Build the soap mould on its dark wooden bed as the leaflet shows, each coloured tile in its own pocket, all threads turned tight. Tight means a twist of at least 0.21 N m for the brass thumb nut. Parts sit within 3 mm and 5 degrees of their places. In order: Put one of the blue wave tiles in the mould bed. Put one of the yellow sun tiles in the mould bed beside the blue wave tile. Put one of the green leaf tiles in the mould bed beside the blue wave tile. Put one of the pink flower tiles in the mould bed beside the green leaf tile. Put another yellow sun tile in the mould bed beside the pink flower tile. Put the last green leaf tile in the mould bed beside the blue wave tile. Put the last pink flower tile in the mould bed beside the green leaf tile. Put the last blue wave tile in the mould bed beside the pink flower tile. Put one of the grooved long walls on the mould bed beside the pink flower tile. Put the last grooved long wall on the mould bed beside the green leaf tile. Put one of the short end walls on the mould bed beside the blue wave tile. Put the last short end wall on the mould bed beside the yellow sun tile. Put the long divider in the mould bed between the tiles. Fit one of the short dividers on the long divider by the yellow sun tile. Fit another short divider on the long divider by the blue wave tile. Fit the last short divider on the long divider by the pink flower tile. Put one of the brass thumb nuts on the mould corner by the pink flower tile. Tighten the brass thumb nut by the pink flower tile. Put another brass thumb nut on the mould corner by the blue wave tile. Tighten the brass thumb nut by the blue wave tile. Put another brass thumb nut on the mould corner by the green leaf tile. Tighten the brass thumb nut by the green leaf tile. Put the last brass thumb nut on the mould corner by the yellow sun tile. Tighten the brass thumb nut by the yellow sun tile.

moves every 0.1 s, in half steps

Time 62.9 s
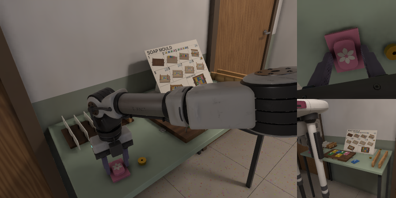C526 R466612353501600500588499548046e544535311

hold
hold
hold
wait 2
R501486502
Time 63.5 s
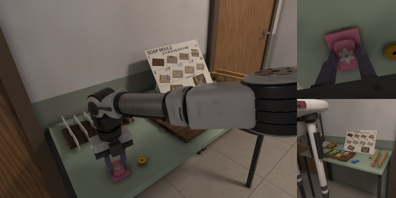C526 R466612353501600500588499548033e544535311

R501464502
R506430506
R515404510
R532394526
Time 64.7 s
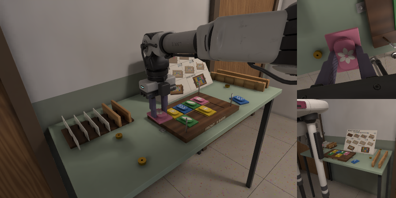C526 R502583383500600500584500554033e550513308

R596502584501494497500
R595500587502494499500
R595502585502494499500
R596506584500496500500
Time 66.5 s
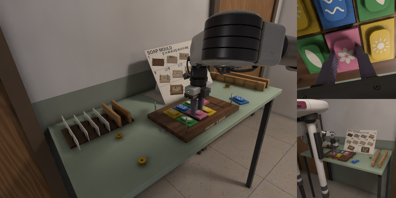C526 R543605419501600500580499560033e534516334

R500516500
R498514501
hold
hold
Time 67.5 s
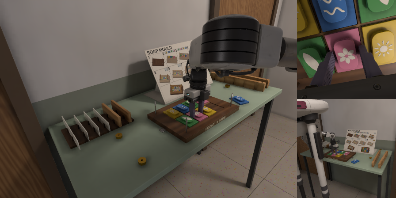C526 R543607419501600501580499560044e533517334

hold
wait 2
R503486501
R510470506500502500506
R540464524500508500500
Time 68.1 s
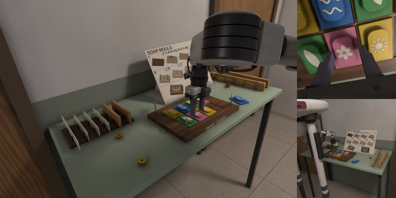C526 R545603420500600501580499560044e533516334

R572470545500512500500
R597482561500514500500
R606492568500516500500
R608498568500516500500
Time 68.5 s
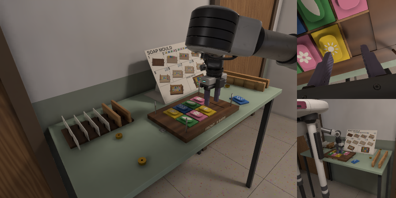C526 R565600432500600500586500550050e530513351

R610500567502516499500
R610500567502516499500
R610500567500516500500
R608502568500516500500e516516637
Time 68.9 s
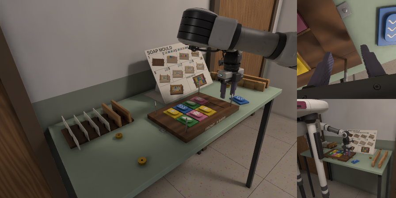C526 R588600446500600500592500540050e529514379

R605508566502516499500
R590516556502514499500
R570524541500512500500
R541526525
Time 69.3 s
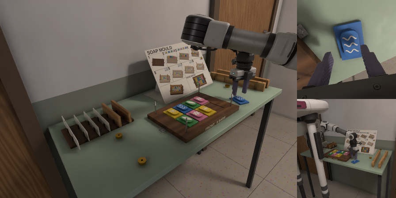C526 R605604457500600500595500531050e535518403

R518524513
R504514503502500499500
hold
R500500500
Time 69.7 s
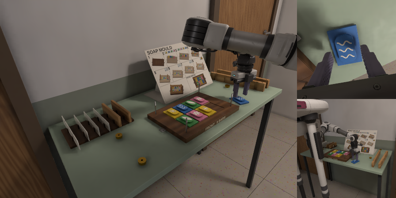C526 R606606457500600501595500531050e537520406

hold
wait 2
R498512501
R498524501
R500528500
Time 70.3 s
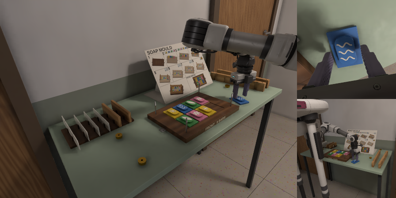C526 R606608458500600501595499531050e537521407

R500524500
hold
R499504498
R499502498500500500470
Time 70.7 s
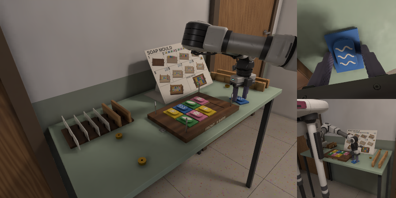C526 R606611457500600501595499531050e537523407

hold
hold
hold
R501502502
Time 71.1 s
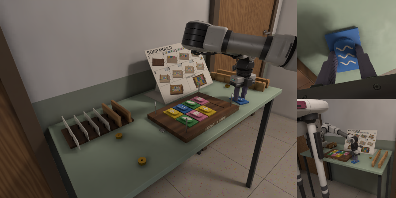C526 R606611457500600501595500531033e537523407

hold
hold
hold
R500484500
R497462499
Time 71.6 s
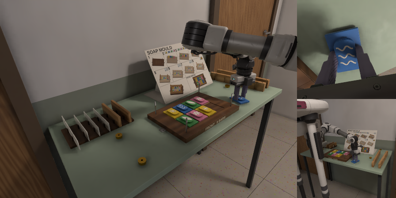C526 R606609457500600501595499531033e537522407

R493428495
R485402490500498500500
R465392478499494498500
R441402464499492498500
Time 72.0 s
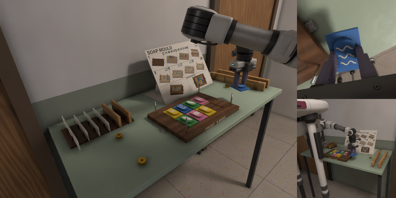C526 R601590455501600501594499533033e535512398

R415432449500488500500
R398466439498484501500e472496369
R387488436497480499500e480506363
R387504439497476499500e491508371
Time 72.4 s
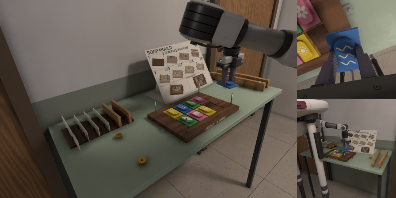C526 R583583444501600501590499543033e530509371

R406534453498470501500e494518405
R432566471498468501500e492532448
R461584487501478502500e493532483
R482582496e492536502
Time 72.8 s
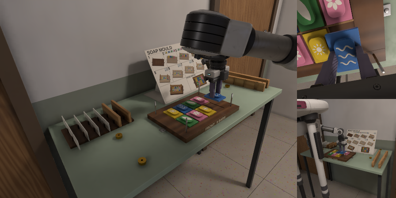C526 R567596437501600501580499560033e528515358

R496562500501498502500
R501538502
R501518502
hold
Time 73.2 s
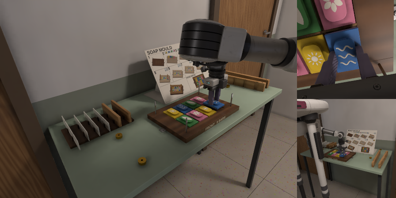C526 R567604437500600501580499560033e527519360

hold
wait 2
R499508498
R499514498
R500516500
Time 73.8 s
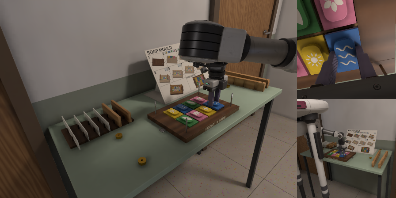C526 R567605437500600501580499560033e527520360

R500514500
hold
R500502500
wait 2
R500502500500500500511
hold
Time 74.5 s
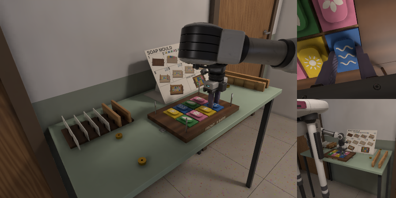C526 R567607437500600501580499560033e527521360

hold
hold
hold
hold
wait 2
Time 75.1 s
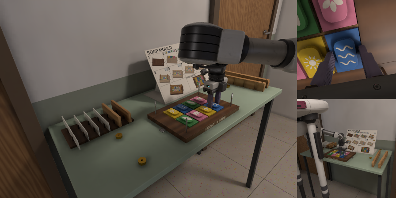C526 R567607437500600501580499560044e527521360

R501484502
R506468506
R524456530
R544454560499500498492
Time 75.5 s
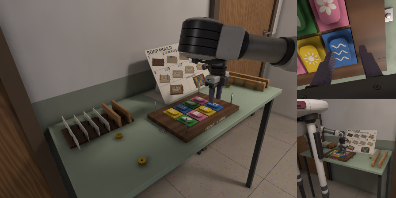C526 R570600441500600501580499560044e527518362

R561466585
R569482597
R576492602
R576498602
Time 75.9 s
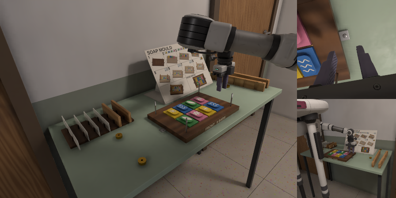C526 R582596459501600500580499560036e530517388

R575500603
R575500603
R575500603
R574500601e561520603
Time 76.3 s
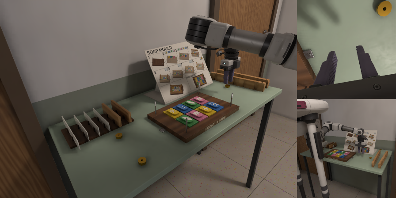C526 R598596480501600500580500561036e541519413

R574500601e567524598
R572500602
R573500604
R573500604502502499500
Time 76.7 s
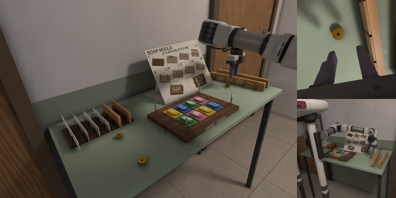C526 R614596502500600500580500560036e557524433

R572502602
R569504597502500499500
R561506585
R547506570
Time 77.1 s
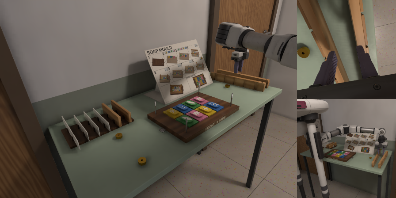C526 R630597523501600500580500560036e578528447

R530510547
R515510528
R503508514
hold
